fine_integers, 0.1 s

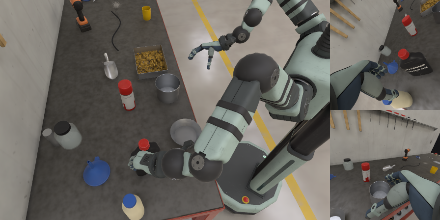R 451 88 267, 9 69 -72, 100 -9 4, 81, tips 13 -10 103, 18 89 104, 3 90 105, -11 90 102. L 344 607 275, 0 -1 -100, -99 -10 0, 51, tips 12 -9 105, 18 -72 106, 3 -73 105, -10 -74 102. Camera 161 775 910, 34 -48 -81, -83 -56 -1
45083,8822,26657,-18563,-17221,-7917,8060,1259,-1039,10328,1772,8902,10426,334,8964,10527,-1051,8992,10217,34427,60688,27464,23314,-21012,128,5115,1248,-873,10490,1764,-7169,10579,346,-7327,10533,-1040,-7372,10213

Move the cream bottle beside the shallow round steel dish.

44725,9227,22842,-17566,-15979,-9352,8060,1251,-1032,10330,1776,8896,10428,329,8961,10529,-1056,8988,10219,34846,64056,25815,23637,-20749,160,5719,1290,-415,10493,1766,-7424,10571,344,-7394,10530,-1042,-7507,10213
